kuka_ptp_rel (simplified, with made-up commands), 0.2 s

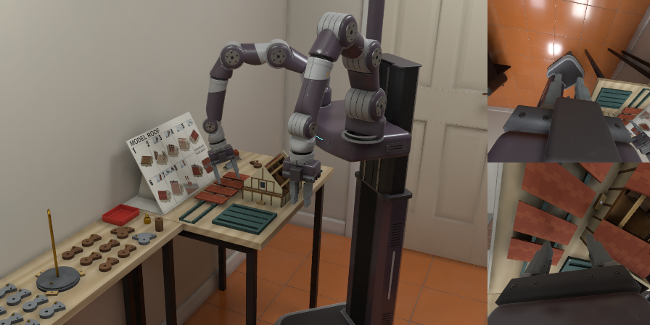R joints 18 59 20 91 8 25 -108, 369 -273 78, -24 14 -96, -96 10 25, 66. L joints 30 16 30 111 0 25 13, 331 345 259, -3 -2 -100, 68 -73 -1, 28. Torso joints 856. Base. Camera 916 1660 948, -28 -88 -37, -95 30 0

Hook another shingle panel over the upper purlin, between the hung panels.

R: PTP_REL {A1 -2.53, A2 -0.10, A3 0.68, A4 -1.17, A5 1.61, A6 -1.47, A7 -12.35}
